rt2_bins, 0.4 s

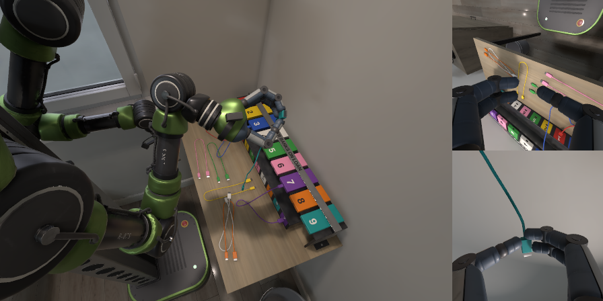R 485 -83 573, 99 -14 -4, 14 83 54, 8, tips 0 -17 128, 12 4 131, -12 12 131. L 230 159 166, 24 -53 -82, 0 84 -54, 25, tips 0 22 130, 12 -20 130, -12 -21 131. Base. Camera 254 -355 910, 20 54 -82, 94 -33 1

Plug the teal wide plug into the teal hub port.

0 137 87 122 121 136 106 255 128 128 128 128 128 128 128 128 128 128 128 128 128 128 128 204 128 128 128 128 128 128 128 128 128 128 128 128
